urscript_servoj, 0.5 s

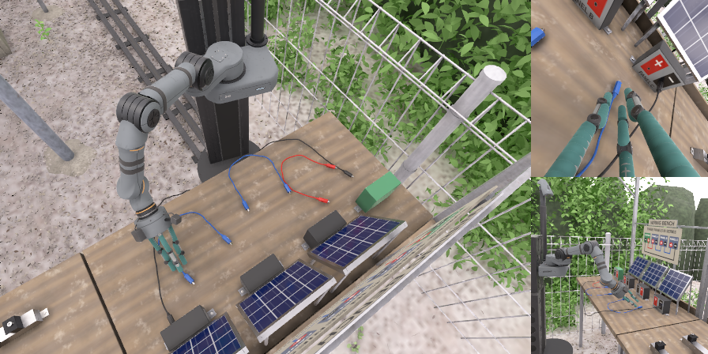R joints 55 -12 65 87 -70 -46 138, 675 -360 50, 75 17 -64, 63 14 77, 30. Torso joints 803. Base. Camera 964 -211 1093, -43 20 -88, 34 94 4
servoj([0.9599, -0.2135, 1.1364, 1.5264, -1.2181, -0.8037, 2.4131])
rq_move(196)
set_torso([0.803])
set_base([0.000, 0.000, 0.0000])

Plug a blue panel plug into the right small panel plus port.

servoj([0.9203, -0.2003, 1.2647, 1.3632, -1.2602, -0.7962, 2.4643])
set_base([0.000, 0.000, 0.0006])
